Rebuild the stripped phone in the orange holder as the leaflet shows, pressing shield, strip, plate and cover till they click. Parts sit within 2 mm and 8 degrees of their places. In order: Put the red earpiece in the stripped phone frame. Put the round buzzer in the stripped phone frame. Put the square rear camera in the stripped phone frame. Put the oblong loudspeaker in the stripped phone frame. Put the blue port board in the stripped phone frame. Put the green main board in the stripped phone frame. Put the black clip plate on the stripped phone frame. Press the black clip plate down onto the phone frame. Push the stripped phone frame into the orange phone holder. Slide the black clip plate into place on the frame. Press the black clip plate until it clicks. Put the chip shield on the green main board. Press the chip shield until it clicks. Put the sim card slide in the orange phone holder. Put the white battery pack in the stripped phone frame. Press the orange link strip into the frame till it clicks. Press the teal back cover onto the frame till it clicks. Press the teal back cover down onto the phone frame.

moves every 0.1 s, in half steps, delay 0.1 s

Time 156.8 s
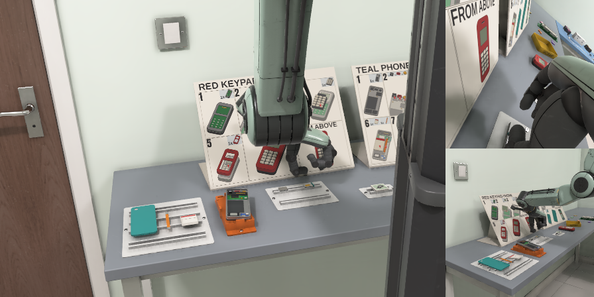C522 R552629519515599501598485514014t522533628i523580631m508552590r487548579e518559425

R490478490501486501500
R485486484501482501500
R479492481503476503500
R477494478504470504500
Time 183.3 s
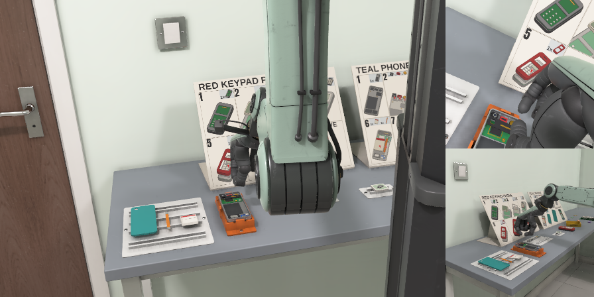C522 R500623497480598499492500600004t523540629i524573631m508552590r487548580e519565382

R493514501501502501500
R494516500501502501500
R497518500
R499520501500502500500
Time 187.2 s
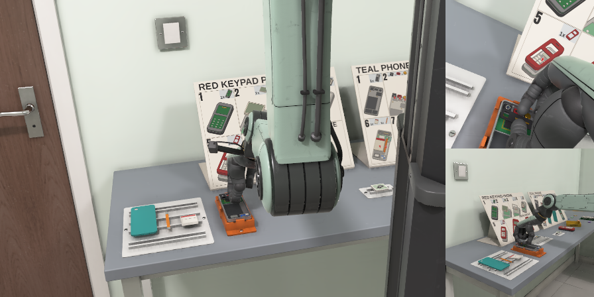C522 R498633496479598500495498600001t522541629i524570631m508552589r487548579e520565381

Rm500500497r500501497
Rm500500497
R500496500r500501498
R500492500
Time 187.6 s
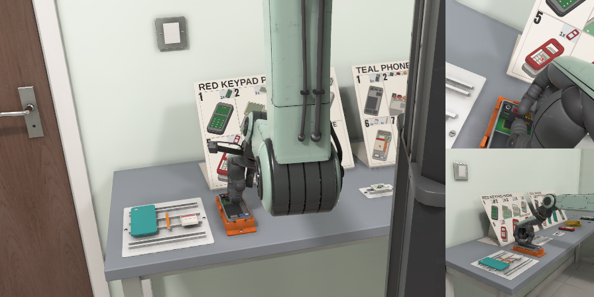C522 R498633496479598500495498600001t522541629i524570631m508552584r487549575e520565381

R500490500
R500488500
hold
hold
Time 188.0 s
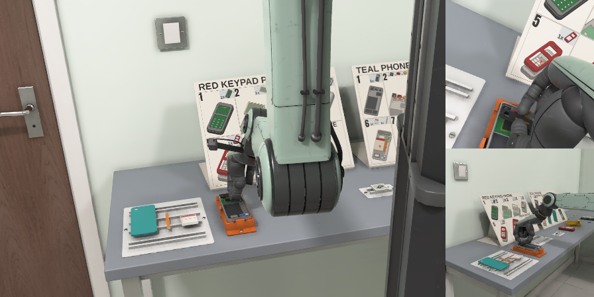C522 R498631496479598501495498600001t522541629i524570631m508552584r487550574e520565381

hold
hold
R498500507499498496500
R495502513497496491500
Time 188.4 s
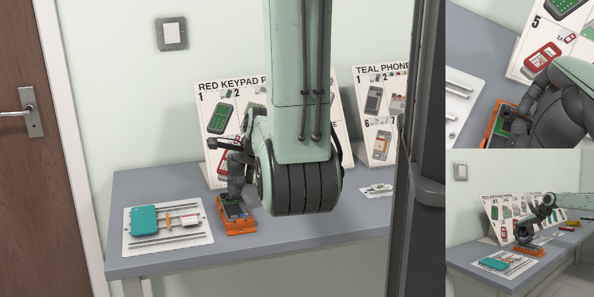C522 R498631497480598500494499600001t522541629i524570631m508552584r487550574e520565382

R495504515496494490500
R495504513495496491500
R497500508
hold
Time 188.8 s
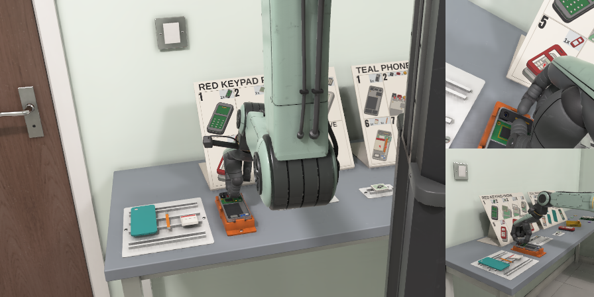C522 R497632500486599497491502600001t522541629i524570631m508552584r487550574e520566386

hold
R500504500497500500500
R501508501493500501500
R500506503494500503500
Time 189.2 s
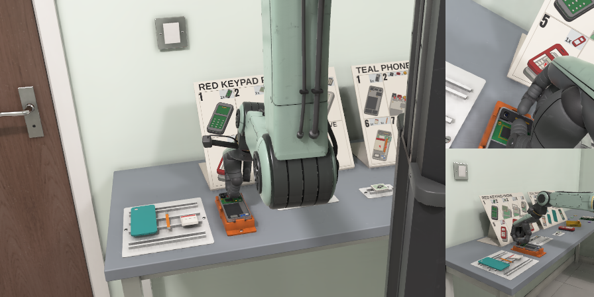C522 R497632499486599495491504600001t522541629i524570631m508552584r487550574e520566387

hold
hold
hold
R499500499500496500500
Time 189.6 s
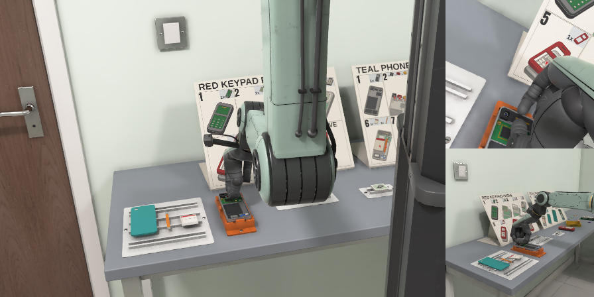C522 R497633500485599493491505599001t522541629i524570631m508552584r487550574e519566388

R500500500500492500500
R500500500500494500500
R500502500
hold
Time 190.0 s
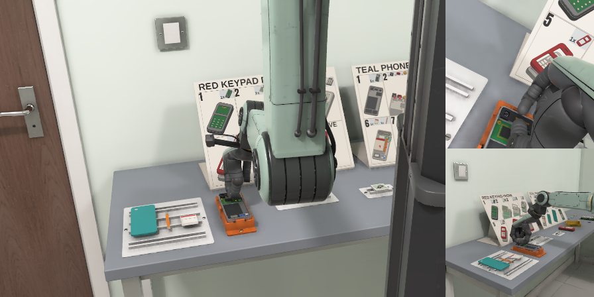C522 R497633500485599493488505599001t522541629i524570631m508552584r487550574e519566389

hold
hold
Rt501502499i500499500
Rt500501500
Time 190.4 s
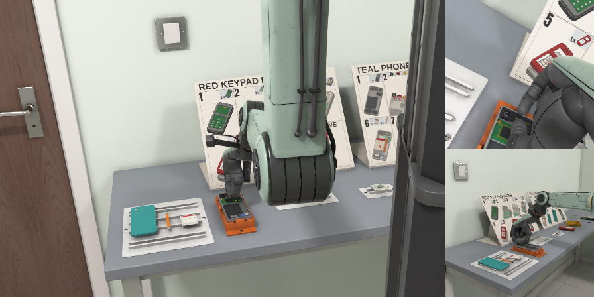C522 R497633500485599493488505599001t522541629i524570631m508552584r487550574e519566389

Rt500499500i500501500
hold
Rt500498500i500502500
R500500500
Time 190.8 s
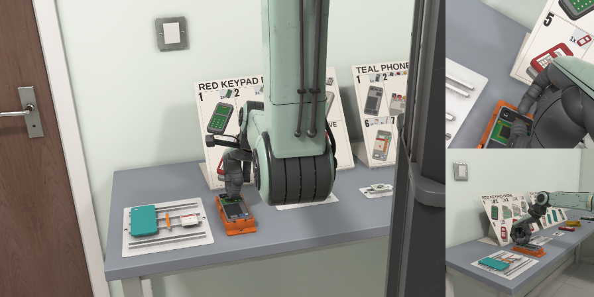C522 R497633499485599493488505599002t522540629i524571630m508552584r487550574e519566389

Ri499503501
Rt500499500
Ri499503501
hold
R500500500
R500494500
R500490500
R506488500m500500502r500500502
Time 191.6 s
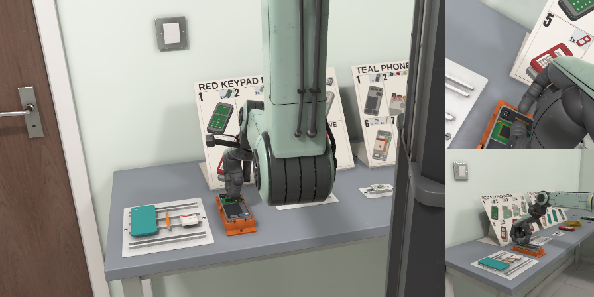C522 R497632499485599493488505599005t522539629i524574631m508552584r487550574e519566389

R510488499i500499500m500500504r500499503
R514488500m500500504r500499504
R518488502t500501499i500499499r500499503
R521490502m500500502
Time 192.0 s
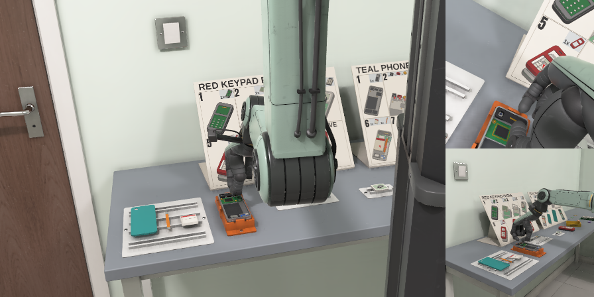C522 R499630499485599493488505599005t522539629i524574631m508552587r487549577e519566388

R523490501r500500501
hold
R504498499
hold
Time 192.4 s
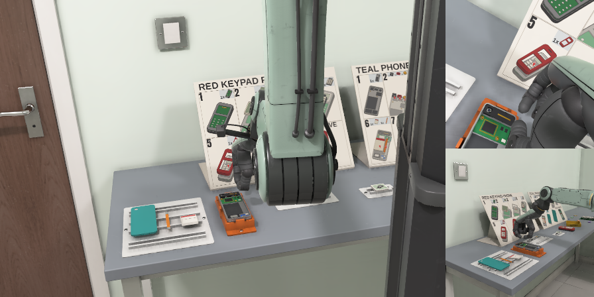C522 R503628500485599493488505599004t522540628i524574630m508552589r487548579e519566388

hold
R496500501500488500500t500501500i500499500
R491500503501476499500t500504500i500495500
R490500501501468499500
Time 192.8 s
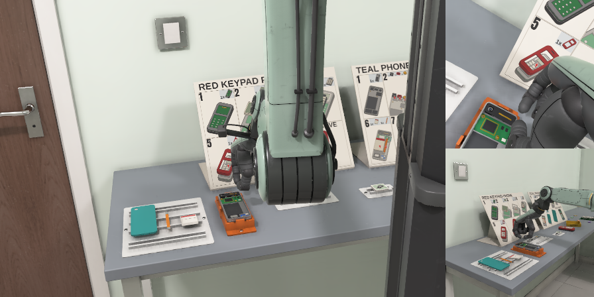C522 R502628500486599492481505598003t522540628i524573630m508552589r487548579e519566389

R490500501501466501500t500504500i501495500
R491500503501466501500t500503500i501495500
R492502500500464500500t500503500i501495500
R490500501501464501500t500503500i500495500
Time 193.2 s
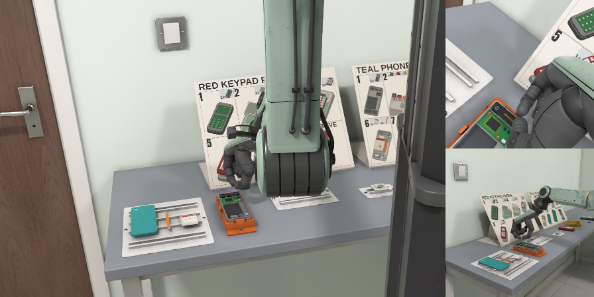C522 R500628500488599490457504590000t522545629i525566631m508552589r487548579e520566394

R491500503501466501500t500504500i500497500
R494500503501466501500t500504500
R493502501501466501500t500500499
R493502501501466501500t501501499i501497499m500500498r500500498
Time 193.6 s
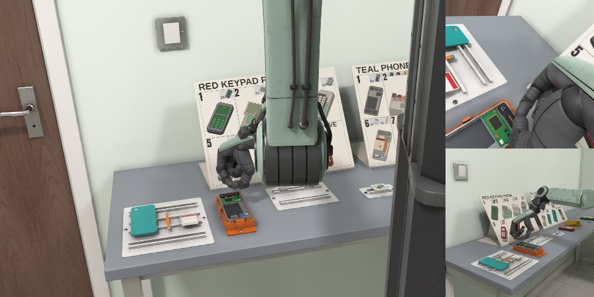C522 R499628500491599488434503575000t522548629i525564631m508552589r487548579e520565401

R492502500500464500500m500500497r500500497
R493502501500464500500t501506497i501494496m500500496r500500496
R493504501501466501500t500503499i500497499m500500496r500500496
R494504500500466503500t500502499i500498499m500500496r500500497
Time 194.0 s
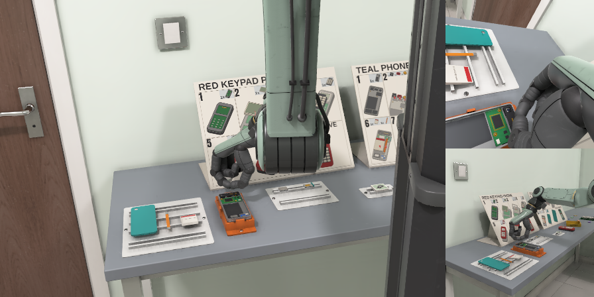C522 R497629500494599487416502555000t522548628i525562630m508552586r487549576e521564409

R494504500499464501500m500500497r500501497
R494506500500464500500
R494508500501466501500r500501499
R496508501501470501500i500499499
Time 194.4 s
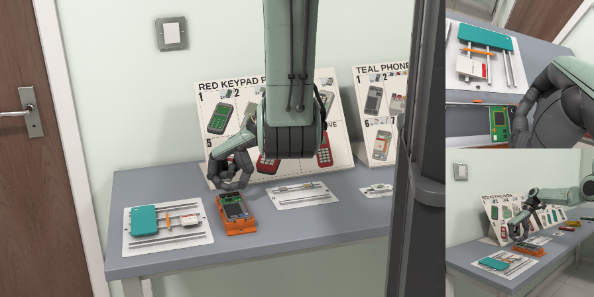C522 R496631500497599487404500527000t522547628i525562631m508552582r487550572e522561420

R499510501500476500500t500501499r500500501
R499512499499486501500
R500512500
R500508500
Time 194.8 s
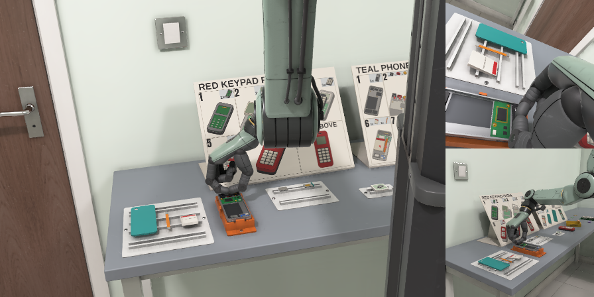C522 R495633500498599486401500516000t522547628i525562630m508552582r487550573e522559424

Rt501505498i501495498m500500501
Rt502514493i503487492
Rt504522487i505480486m500501498r500501498
Rt504523486i505480485m500500496r500501497
R501508499i505481487
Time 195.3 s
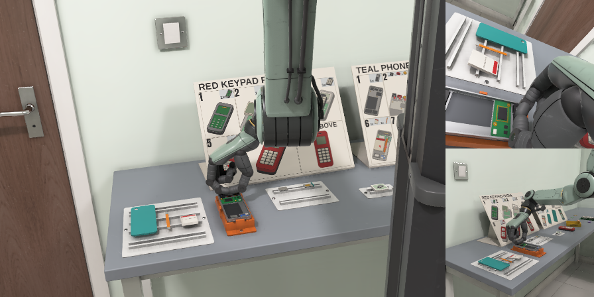C522 R495633500497599486401500516000t522548628i526561629m509553581r487550572e522559425

R501510499m500500497r500501497
R500514497m500501497r499501497
R500516497
Ri504481487m500501498
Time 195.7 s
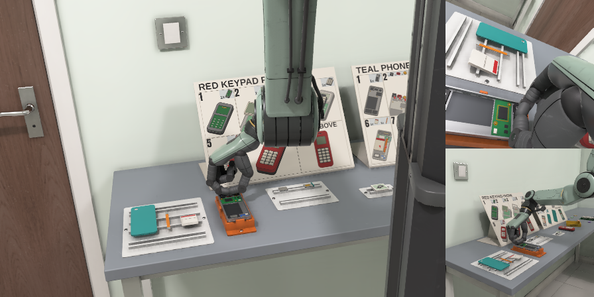C522 R496633500497599487401499516000t522548628i526561629m509553577r486551568e522559425

hold
hold
R500518497
R502522496
R502526496t504522487
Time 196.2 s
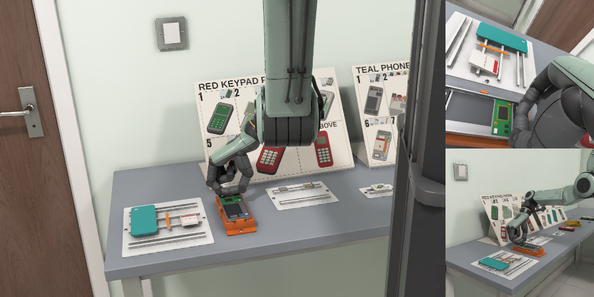C522 R496634500497599487401499516000t522548627i526561629m509554576r486552568e522559425

R500528494
hold
hold
R500522497
R500514497
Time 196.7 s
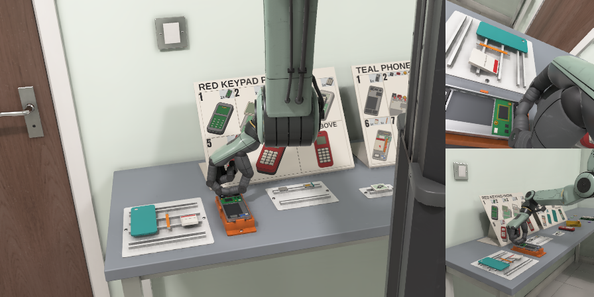C522 R496634500497599487401499516000t522548627i526561628m509554576r486552568e522559425

R499508499
R500502500
R500500500i504481487
hold
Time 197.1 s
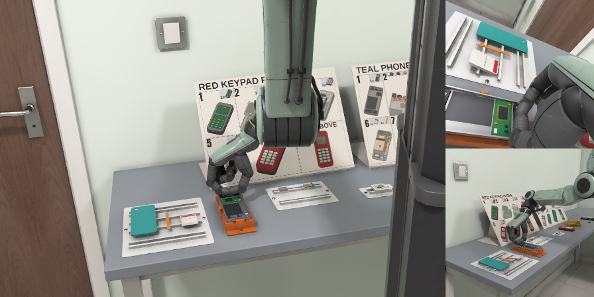C522 R496633500498599486401500516000t522548628i526561629m509554576r486552568e522559425

Rt504522486
hold
R500500500
R500490500t503514491i503489492m500499503r501499502
R500480500500502500500t501498499i500505498m499499507r501499506
R503482500500510500500t500487501i498517501m499499512r501497511
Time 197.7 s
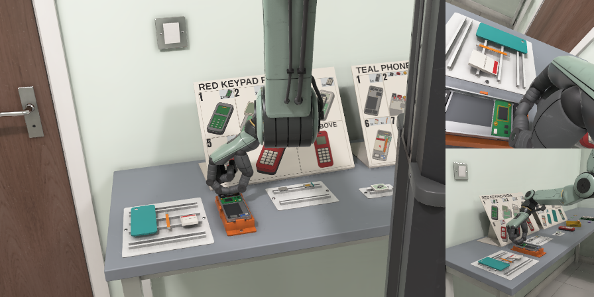C522 R496632500497599486401500516000t522549628i525561629m509554576r486551568e522559424

R506492500499518499500t500485502i498517502
R508496500499524499500t499488501m500500506r500499506
R511496500499528501500t500495500m500500503
R511496500499532501500
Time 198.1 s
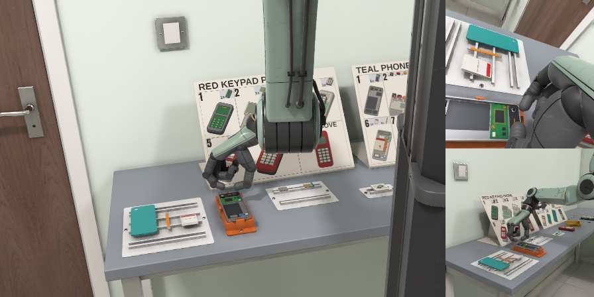C522 R497630500496599486404501528011t522535629i524578630m508553588r487548579e522561420

R511496500500534500500
R510496499500536500500
R510498499500536500500i500499500
R511498500499536501500t500501500
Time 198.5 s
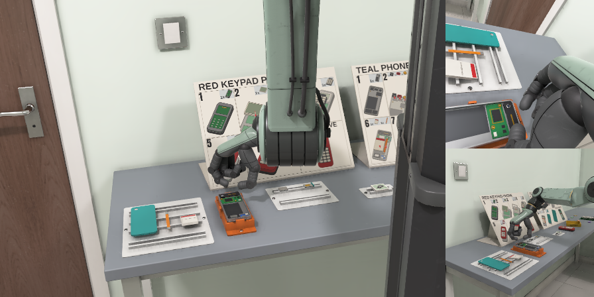C522 R499629500492599487414500552012t522534628i523579631m508552590r487549580e522563412

R511498500499536501500
R510498499500536500500
R510498499500536500500
R510498499500536500500
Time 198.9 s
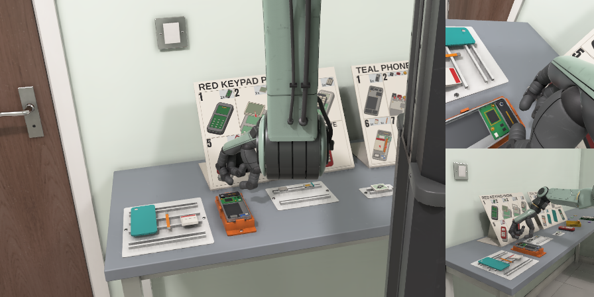C522 R501628501488599488432500573011t522535628i524578631m508552590r487549580e521565404

R510498499500536500500
R510498499500534500500
R510496499501536501500
R510496499501536501500
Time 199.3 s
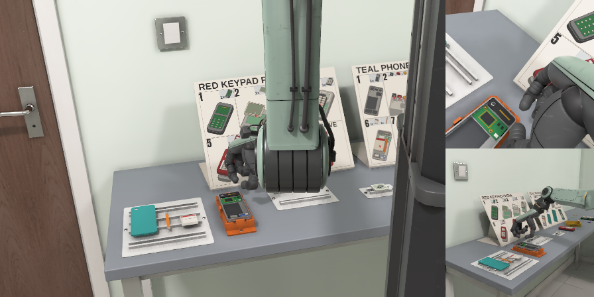C522 R503628501484598491454500589011t522535628i524578631m508552590r487549580e520565396

R510498499500534500500
R511498500500530500500
R510498502500526500500
R508498500500522500500
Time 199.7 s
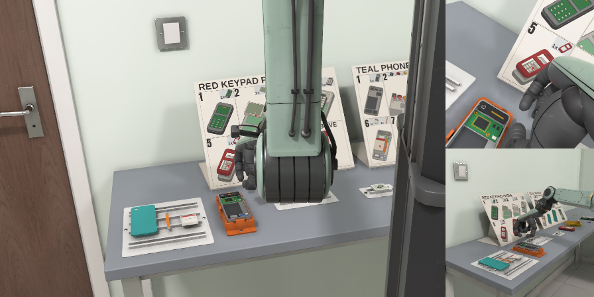C522 R506627501482598497481500598011t522535628i524578631m508552590r487549580e519566388

R507498499500516500500
R503498500500508500500
R500500500
hold
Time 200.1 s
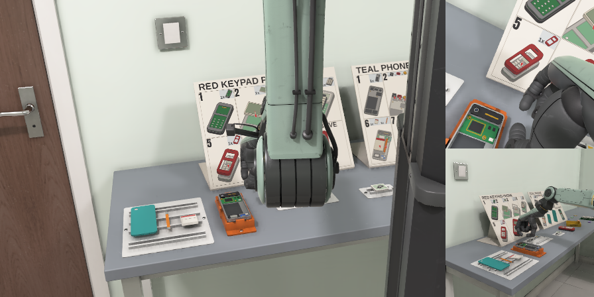C522 R507626501481598498491500600011t522535628i524578631m508552590r487549580e519566387

hold
R515500508
R533500515
R549500523
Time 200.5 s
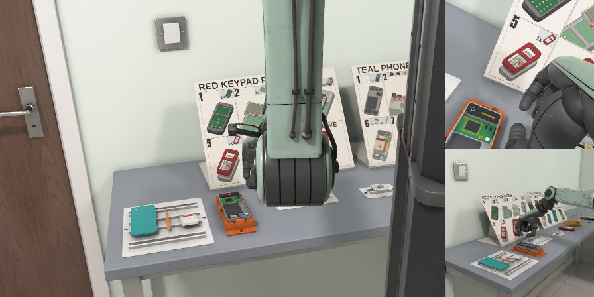C522 R510626503481598498491500600011t522535628i524578631m508552590r487549580e519566389

R560500526
R564500528
R564500528
R557500526
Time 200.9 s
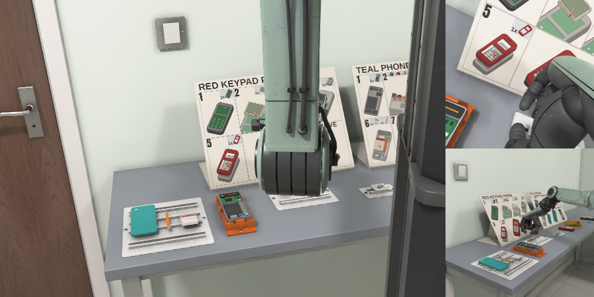C522 R522627508481598498491500600011t522535628i524578631m508552590r487549580e521565394

R547502521
R539504518
R533506515
R524510511
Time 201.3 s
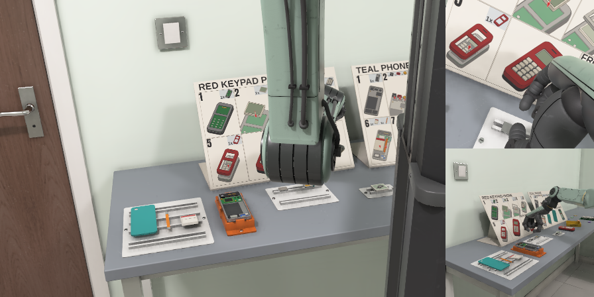C522 R532627512481598498491500600011t522535628i524578631m508552590r487549580e524565402

R517514506
R508516503
R504516502
hold
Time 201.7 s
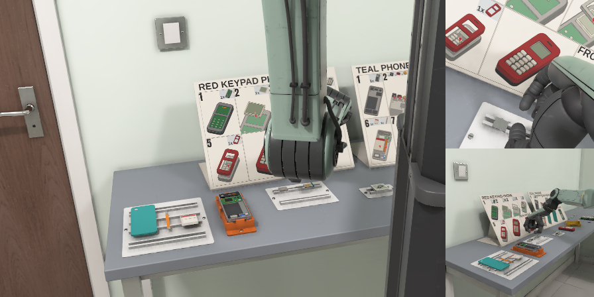C522 R536630514481598498491500600011t522535628i524578631m508552590r487549580e525564405

R500502500
hold
hold
R493502498
R486502497
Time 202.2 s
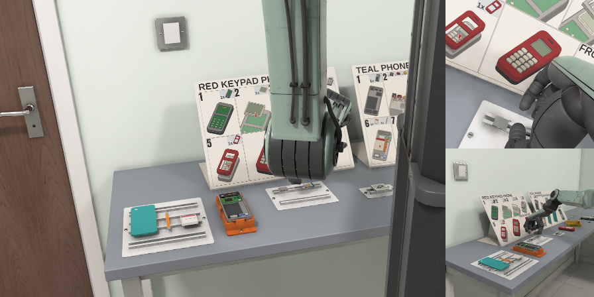C522 R535631514481598498491500600011t522535628i524578631m508552590r487549580e525564405

R485504498
R487508498
R490512498
R493514498
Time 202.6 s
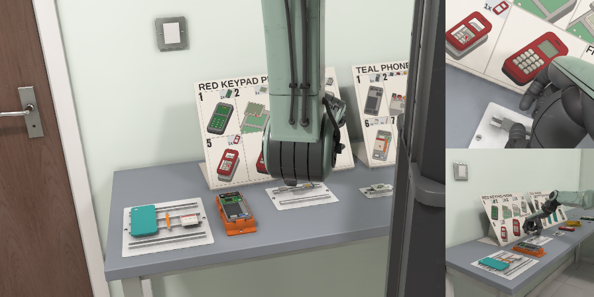C522 R532633513481598498491500600011t522535628i524578631m508552590r487549580e524564404

R496516498
R497516497
R499516499
R499516499
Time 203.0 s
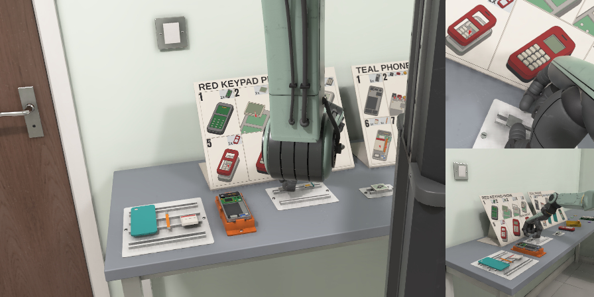C522 R532636513481598498491500600011t522535628i524578631m508552590r487549580e524564404

R500510500
hold
R500500500
hold
Ri500498500
Rt500504500i500495500
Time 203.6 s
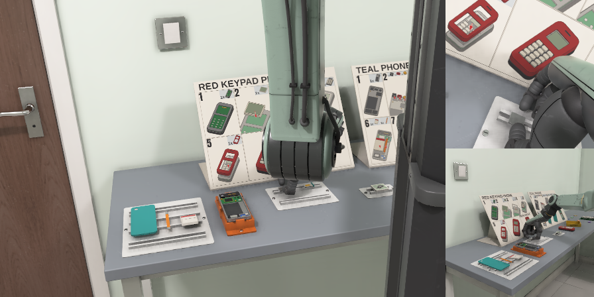C522 R532638513481598498491500600011t522535628i524578631m508552590r487549580e524564404

hold
Ri501495500
Rt500502500i501495500
Ri501495500
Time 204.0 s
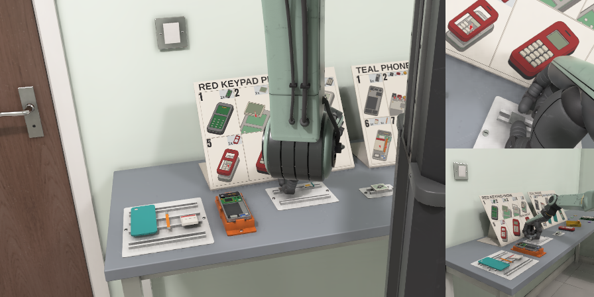C522 R532638513481598498491500600004t522539629i524573631m508552590r487549580e524564404

Rt500502500i500495500
Rt500499500i500499500
Rt500501499i500498499m500500498r500500498
Ri500499498m500500496r500500496
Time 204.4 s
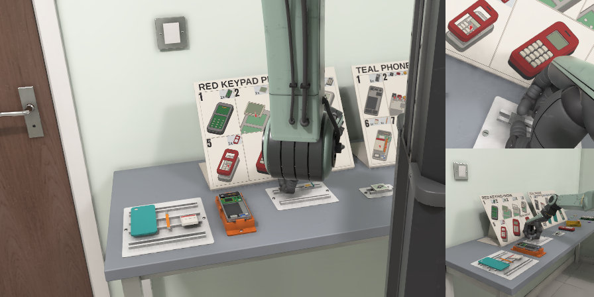C522 R532638513481598498491500600003t522539629i524569631m508552589r487549579e524564404

Rt500503499i500497499
R500494500m500500496r500500497
R500486500m500500497r500501497
R500482500m500500497
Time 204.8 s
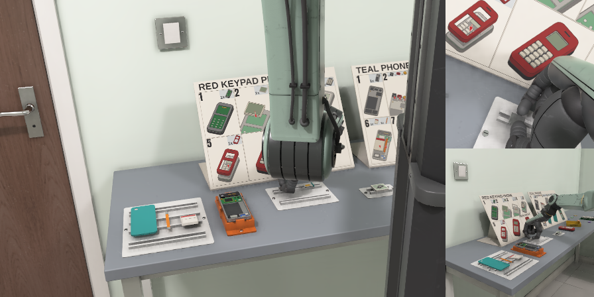C522 R532637513481598498491500600003t522539629i524569631m508553584r487549575e524564404

R500482500
R500488500
hold
hold
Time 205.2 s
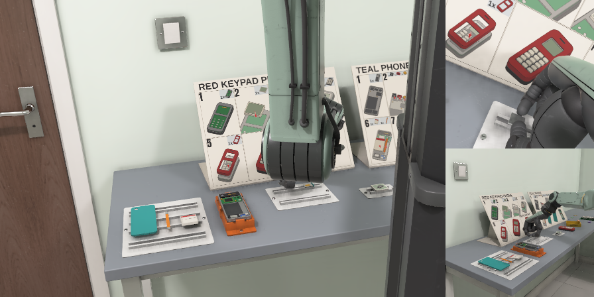C522 R532634513481598498491500600003t522539629i524569631m508552582r487550573e524565403

R499490499
R496480498
R489480494
R478484488501498501500
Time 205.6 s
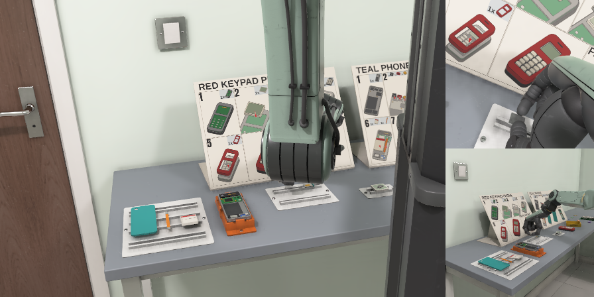C522 R531631513481598498491500600003t522539629i524569631m508552582r487550573e524565403

R465488483
R457492477
R447496473503500500500
R438500465
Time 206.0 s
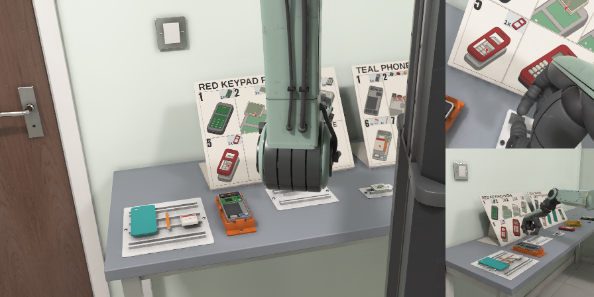C522 R521629508481598500490499600003t522539629i524569631m508552582r487550573e521565395

R426500459503500500500
R422500458504500502500
R426500459
R435500465
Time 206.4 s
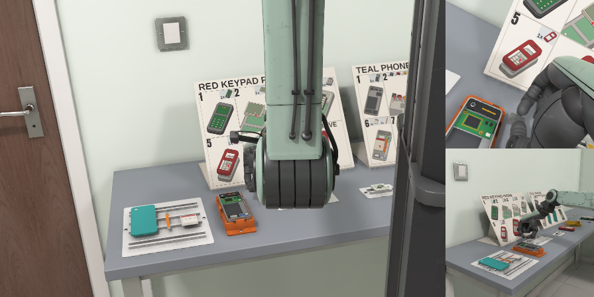C522 R507629500481598502491497599003t522539629i524569631m508552582r487550573e519566386

R450502476501498501500
R464506482
R478508488501500501500
R490512493
